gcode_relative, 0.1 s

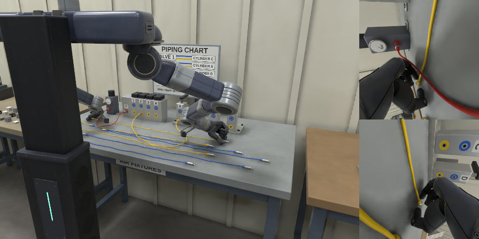R 462 -458 852, -12 -75 -65, 99 -16 -1, 12, tips 17 28 106, 17 66 108, 7 43 74, -10 40 66, -21 39 59. L 604 352 852, 12 76 -64, -99 15 0, 12, tips 17 -28 106, 17 -66 107, 7 -43 74, -10 -40 66, -21 -39 60. Base. Camera -701 -522 1366, 92 23 -33, 24 -97 0

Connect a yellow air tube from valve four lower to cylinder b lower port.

T1 G91 G1 X0.0 Y0.0 Z0.0 A0.0 B0.0 C0.0 S5.5
T2 G91 G1 X0.0 Y0.0 Z0.0 A0.0 B0.0 C0.0 S5.4
